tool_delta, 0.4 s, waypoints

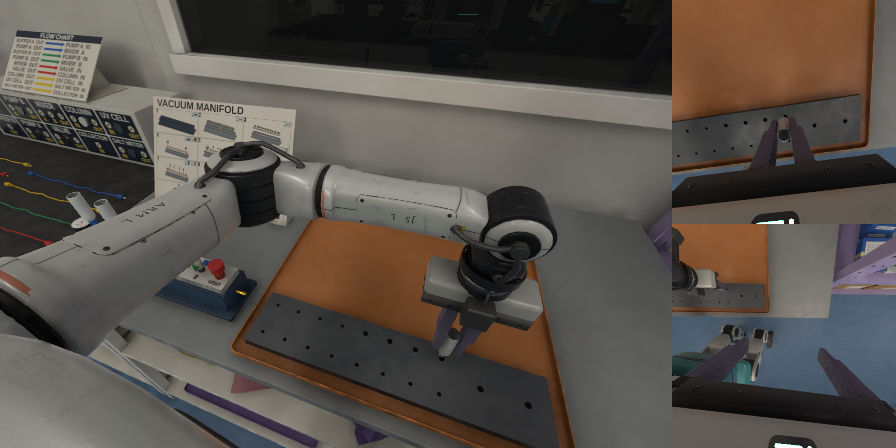R 389 126 -15, 0 100 0, 89 0 -45, 128. L 182 452 216, 0 100 0, 94 0 -33, 21. Base. Head 27 42. Camera 531, 0 67 74, 100 0 0

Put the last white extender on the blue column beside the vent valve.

R501499500 L499423452500500499479 B500500500 E501500
